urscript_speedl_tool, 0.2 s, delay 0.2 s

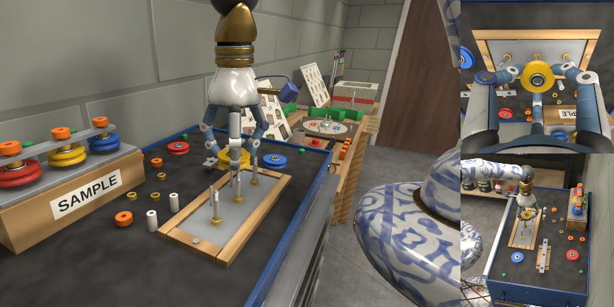R 9 192 427, 2 100 -2, -86 1 -50, 52, tips 0 -33 147, 29 17 146, -30 17 147. Base. Camera 295, 0 41 91, 100 -1 0

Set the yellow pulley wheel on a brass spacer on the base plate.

speedl(in_tool([0.001, -0.002, 0.010, 0.02, 0.01, 0.00]), a=5)
rq_move(189)
set_thumb([0.000, 0.000, 0.000])
set_index([0.000, 0.000, 0.000])
set_middle([0.000, 0.000, 0.000])
set_base([0.000, 0.000, 0.00])
